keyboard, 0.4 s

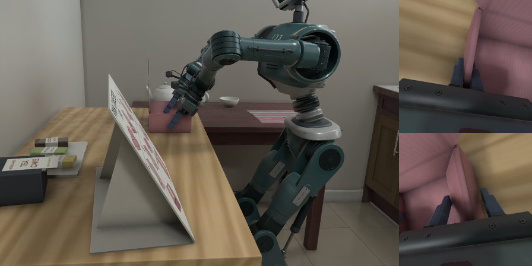R -129 367 1585, -56 79 -24, -10 22 97, 58. L -95 374 1372, -59 80 -7, -12 0 99, 9. Base. Camera 405, 1 28 96, 100 -3 0

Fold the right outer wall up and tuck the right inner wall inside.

R> a1 f2 w9 i11 j1 x26 L> x8
